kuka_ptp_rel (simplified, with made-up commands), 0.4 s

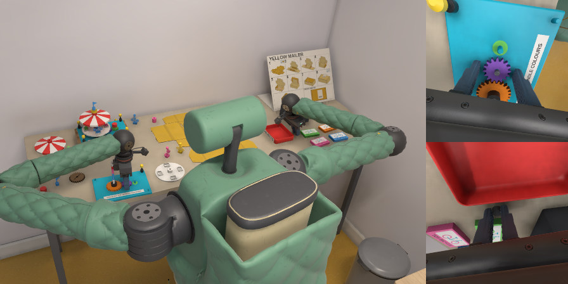R joints 108 99 -116 108 -117 88 -76, 528 -813 18, -1 -38 -92, 100 -3 0, 14. L joints 83 43 -91 125 82 -88 -27, 595 88 25, 0 0 -100, -94 34 0, 54. Torso joints 537. Camera -625 568 1155, 65 -49 -58, -56 -83 6

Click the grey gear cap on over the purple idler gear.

R: PTP_REL {A1 3.77, A2 0.21, A3 -0.23, A4 1.28, A5 0.71, A6 4.34, A7 0.98}
R: GRIP(0.0)
L: PTP_REL {A1 2.26, A2 0.12, A3 1.34, A4 0.44, A5 3.00, A6 -1.38, A7 0.16}
